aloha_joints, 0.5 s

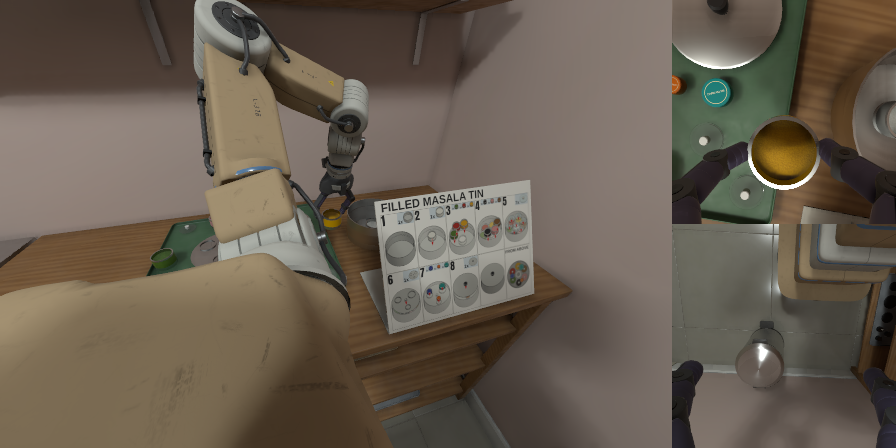R joints 116 34 -91 137 -84 23 105, 273 -212 125, 0 0 -100, 0 100 0, 126, tips 0 -74 146, 0 74 147. L joints 15 133 -32 118 -66 16 -61, 179 621 147, -6 27 -96, 98 22 0, 52, tips 0 34 146, 0 -34 146. Torso joints 476. Base. Head 75 35. Camera 44 86 502, 22 79 -58, 96 -27 0
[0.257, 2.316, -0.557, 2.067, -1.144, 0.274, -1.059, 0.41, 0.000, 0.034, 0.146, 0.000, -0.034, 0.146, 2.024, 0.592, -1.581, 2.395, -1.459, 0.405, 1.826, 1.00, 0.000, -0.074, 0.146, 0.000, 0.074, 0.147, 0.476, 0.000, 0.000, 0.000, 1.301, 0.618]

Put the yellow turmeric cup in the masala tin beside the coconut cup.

[-0.225, 2.264, -0.298, 1.514, -1.044, 0.428, -1.402, 0.29, 0.000, 0.023, 0.144, 0.000, -0.017, 0.143, 2.025, 0.595, -1.580, 2.400, -1.458, 0.407, 1.829, 1.00, 0.000, -0.074, 0.146, 0.000, 0.074, 0.147, 0.476, 0.000, 0.000, 0.000, 1.299, 0.619]
